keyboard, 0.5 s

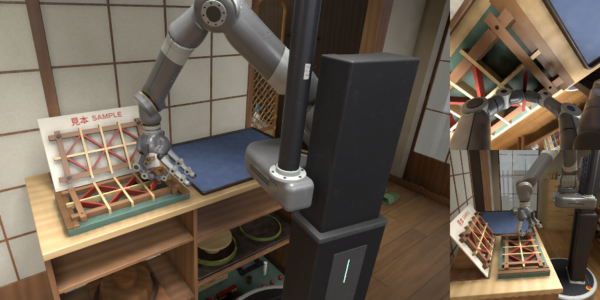R -227 562 993, 2 100 -3, 98 -2 -18, 0, tips 0 -13 158, 30 126 155, 0 10 161, -30 127 155. Base. Camera 1432, 1 41 91, 100 -3 0

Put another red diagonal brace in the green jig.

> d1 f5 w5 k1
